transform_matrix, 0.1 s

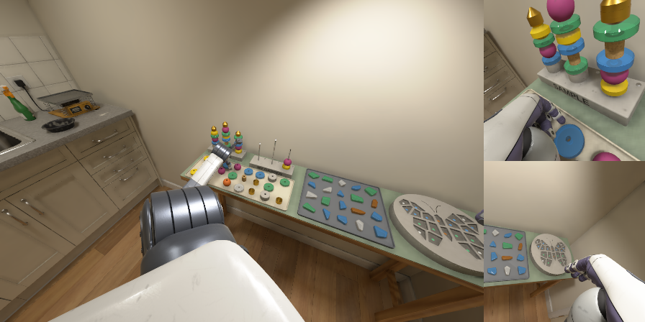R 477 31 424, 0 0 -100, 100 0 0, 96, tips 15 -12 123, 21 106 124, 4 106 125, -13 107 122, -28 104 102. L 326 718 19, 32 5 -95, 16 -99 0, 39, tips 15 -10 124, 15 -84 126, 6 -44 74, -10 -40 66, -21 -39 59. Base. Head 63 40. Camera 89 76 609, 35 68 -64, 89 -46 0
right matrix: 0.001 1.000 0.000 0.477 1.000 -0.001 0.000 0.031 0.000 0.000 -1.000 0.424; gripper: 0.096; thumb: 0.015 -0.012 0.123; index: 0.021 0.106 0.124; middle: 0.004 0.106 0.125; ring: -0.013 0.107 0.122; little: -0.028 0.104 0.102
left matrix: 0.934 0.156 0.321 0.326 0.148 -0.988 0.050 0.718 0.325 0.001 -0.946 0.019; gripper: 0.039; thumb: 0.015 -0.010 0.124; index: 0.015 -0.084 0.126; middle: 0.006 -0.044 0.074; ring: -0.010 -0.040 0.066; little: -0.021 -0.039 0.059
base: 0.000 0.000 0.000
head: 1.094 0.694

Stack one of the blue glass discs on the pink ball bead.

right matrix: 0.001 1.000 -0.001 0.477 1.000 -0.001 0.000 0.031 0.000 -0.001 -1.000 0.423
left matrix: 0.934 0.156 0.321 0.326 0.148 -0.988 0.050 0.718 0.325 0.000 -0.946 0.019; gripper: 0.033; thumb: 0.015 -0.014 0.124; index: 0.015 -0.080 0.126; middle: 0.006 -0.044 0.073; ring: -0.010 -0.041 0.066; little: -0.022 -0.039 0.058
head: 1.092 0.693
